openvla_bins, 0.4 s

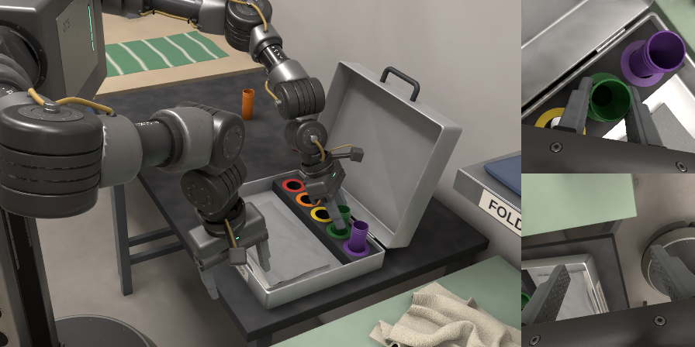R -35 166 966, 14 76 63, -86 41 -30, 85. L 178 98 1307, 41 85 33, -37 49 -79, 33. Base. Camera 863, 6 -83 -55

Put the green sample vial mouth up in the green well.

128 128 128 128 128 128 197 127 128 128 128 128 128 106 128 128 128
